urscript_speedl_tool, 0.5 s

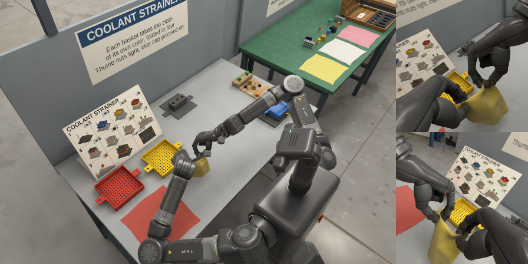R 14 1034 776, -17 96 -24, -92 -7 39, 0, tips 16 43 122, 23 58 124, 6 58 124, -10 43 56, -22 42 51. L -37 1038 721, 23 95 19, 45 7 -89, 1, tips 16 -42 122, 24 -57 125, 7 -58 124, -10 -42 56, -22 -42 51. Base. Camera 1188, 0 75 66, 100 0 0

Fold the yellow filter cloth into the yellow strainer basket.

speedl(in_tool([0.010, 0.038, 0.033, 0.00, 0.00, 0.00]), a=5) # right
rq_move(254) # right
set_thumb([0.000, 0.000, 0.000]) # right
set_index([0.000, 0.000, 0.000]) # right
set_middle([0.000, 0.000, 0.000]) # right
set_ring([0.000, 0.000, 0.000]) # right
set_little([0.000, 0.000, 0.000]) # right
speedl(in_tool([-0.043, -0.018, 0.014, 0.00, 0.00, 0.00]), a=5) # left
rq_move(255) # left
set_thumb([0.000, 0.000, 0.000]) # left
set_index([0.000, 0.000, 0.000]) # left
set_middle([0.000, 0.000, 0.000]) # left
set_ring([0.000, 0.000, 0.000]) # left
set_little([0.000, 0.000, 0.000]) # left
set_base([0.000, 0.000, 0.000])
